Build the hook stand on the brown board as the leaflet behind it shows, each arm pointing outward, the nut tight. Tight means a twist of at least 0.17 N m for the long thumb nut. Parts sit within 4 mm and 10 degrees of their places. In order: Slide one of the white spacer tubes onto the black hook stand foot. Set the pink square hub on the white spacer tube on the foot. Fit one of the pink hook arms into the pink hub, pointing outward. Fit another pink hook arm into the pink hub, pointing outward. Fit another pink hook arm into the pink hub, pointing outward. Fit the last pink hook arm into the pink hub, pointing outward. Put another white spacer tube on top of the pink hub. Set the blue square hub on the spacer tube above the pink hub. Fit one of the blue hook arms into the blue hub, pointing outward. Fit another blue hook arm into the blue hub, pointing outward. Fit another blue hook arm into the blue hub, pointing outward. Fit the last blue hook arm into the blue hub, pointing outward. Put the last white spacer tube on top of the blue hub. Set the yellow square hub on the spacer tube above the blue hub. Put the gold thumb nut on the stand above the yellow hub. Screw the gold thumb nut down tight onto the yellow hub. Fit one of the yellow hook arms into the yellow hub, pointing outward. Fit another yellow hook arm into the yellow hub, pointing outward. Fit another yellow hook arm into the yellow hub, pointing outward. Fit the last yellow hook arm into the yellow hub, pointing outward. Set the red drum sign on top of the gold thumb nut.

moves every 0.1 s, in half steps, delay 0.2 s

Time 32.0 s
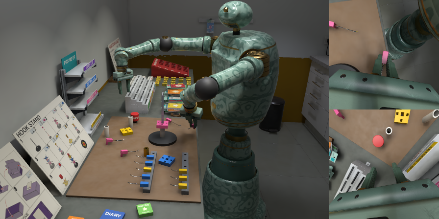C523 R442648660505600495427500432045e502582698 L540676609519593532585501447013e540594526

L456482518487590521500
L450480522493590517500
L447480524497592512500
L446478521500594506500
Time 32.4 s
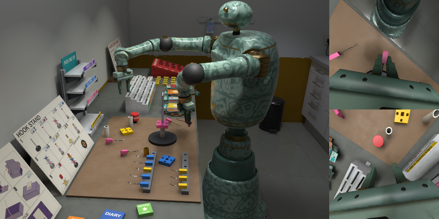C523 R442648660505600495427500432045e502582698 L533673612515599505532500405013e530586544

L445478518498594499500
L446478515496594494500e493514534
L449478509490594487500e492514544
L449478503485592485500
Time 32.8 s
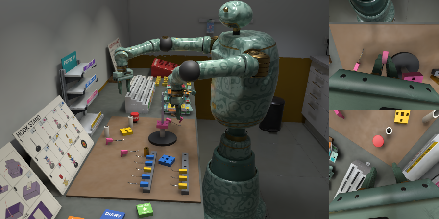C523 R442648660505600495427500432045e502582698 L521668617510599496462500407013e527586553

L450474496476590484500
L453474489471586486500
L457476484467576491500
L464478483467564495500
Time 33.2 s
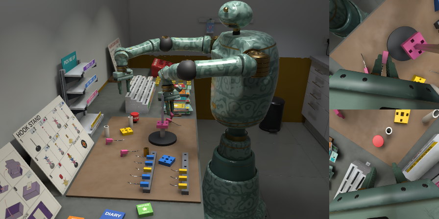C523 R442648660505600495427500432045e502582698 L509663618512597478411500454013e526587564

L476482486473546497500
L485488489480528501500
L492494494
L499498497497504501500
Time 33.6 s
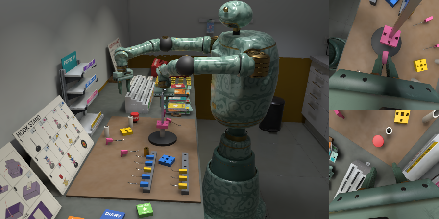C523 R442648660505600495427500432045e502582697 L501659615500589454400501500013e525585575

hold
hold
L501500492
L501500483
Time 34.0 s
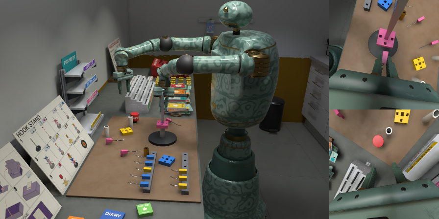C523 R442648660505600495427500432045e502582697 L500658614497587450400500506013e526585577

L501502470503500499500
L502502460
L502504464
L500506474501500498500
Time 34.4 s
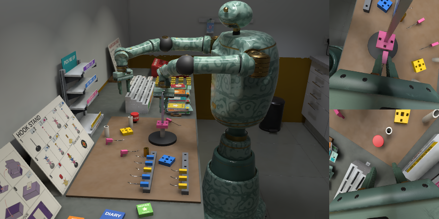C523 R442648660505600495427500432045e502582698 L500659610497587451400500506013e525585573

L502510486
L502510494
L501510498
L500510500
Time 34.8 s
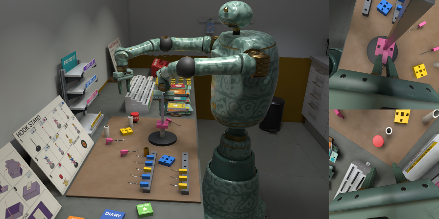C523 R442648660505600495427500432045e502582698 L500660604498588452400501506013e525585567

L502508501
L502504501
hold
hold
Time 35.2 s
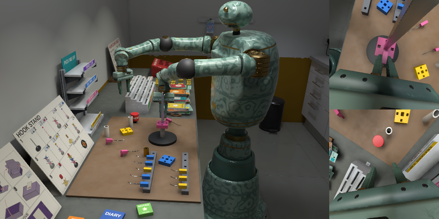C523 R442648660505600495427500432045e502582698 L500663604498588452400501506013e525587567

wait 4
L502500501
L502504501
L502508501
L501512498
L501510498
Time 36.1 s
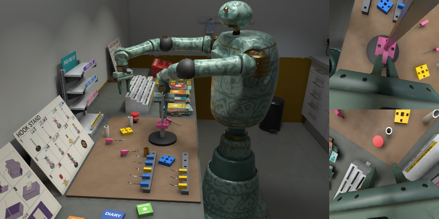C523 R442648660505600495427500432045e502582698 L500663604498588452400501506013e525588567

L502506501
L502502501
hold
hold
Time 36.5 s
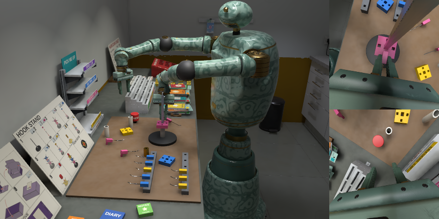C523 R442648660505600495427500432045e502582698 L500665604498588452400501506013e526589567

L500500500500500500517
hold
hold
hold
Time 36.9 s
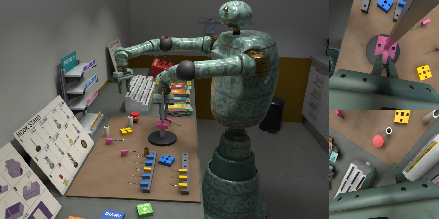C523 R442648660505600495427500432045e502582698 L500665604498587452400501506014e526589568

L502496501
L502490505
L502480512
L499468517
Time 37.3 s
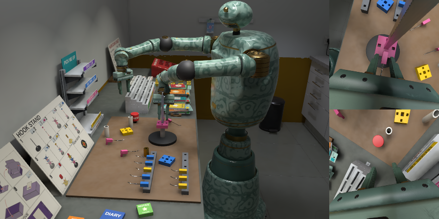C523 R442648660505600495427500432045e502582698 L500665604498587452400501506030e525589568

L488460519504496502500
L472454516510490502500
L453456504519476501500
L433464490528460501500
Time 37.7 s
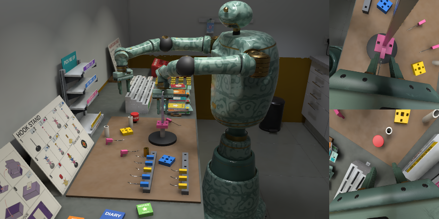C523 R442648660505600495427500432045e502582698 L498658608498588453400500504030e525585570

L423478472536444506500
L420494458542428513500
L420506441542420519500
L424518427539418527500
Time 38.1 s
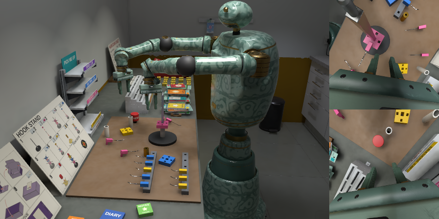C523 R442648660505600495427500432045e502582698 L483651605508597476405500470030e525583565

L427528414533416531500
L429534404527414535500
L431542396520414536500
L435546391513412538500
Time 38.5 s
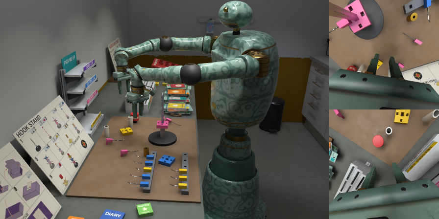C523 R442648660504600495427500432045e502582698 L466656588495600504441500419030e528588548

L439548391506412537500
L445548393500412537500
L451544400495416533500
L459538416493424527500
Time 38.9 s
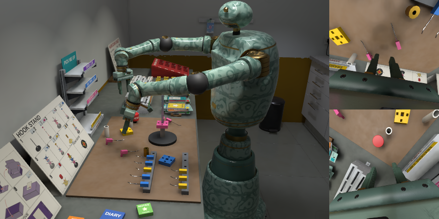C523 R442648659505600495427500432045e502582698 L452666565467594499504500400030e534594536

L469530438492440520500
L479518461492460514500
L491510481494478508500
L497504492
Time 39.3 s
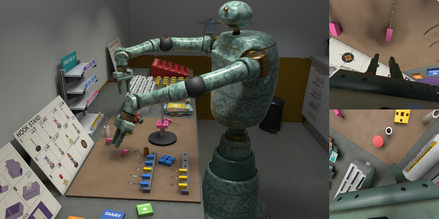C523 R442648660505600495427500432045e502582698 L443674548459588475552500415030e533600542

L501500498499498502500
hold
hold
L508504508
